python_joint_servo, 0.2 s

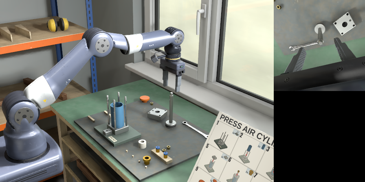R joints 6 62 27 0 92 -8, 697 -69 216, -2 1 -100, -3 100 1, 68. Torso joints 471. Base. Camera -233 -1166 826, 52 76 -40, 82 -57 -2
arm.servo_j([0.110, 1.075, 0.480, 0.006, 1.601, -0.142])
arm.gripper.move(0.068)
torso.move(0.471)
base.move(0.000, 0.000, 0.000)

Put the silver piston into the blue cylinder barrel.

arm.servo_j([0.112, 1.094, 0.469, 0.005, 1.586, -0.143])
